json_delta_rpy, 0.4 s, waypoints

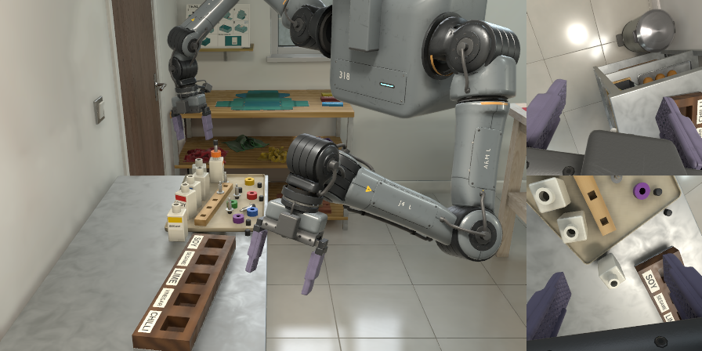R 232 -578 1146, -5 13 -99, -49 86 14, 94. L 489 220 1142, 33 1 -94, 50 -85 17, 94. Camera 967 874 1640, -52 -77 -36, -82 57 -1

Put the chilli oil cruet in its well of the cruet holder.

{"right": {"position": {"x": -69.7, "y": -139.3, "z": -29.9}, "rotation": {"roll": -7.4, "pitch": -4.0, "yaw": 25.5}}, "left": {"position": {"x": 0.2, "y": 0.0, "z": 0.1}}}
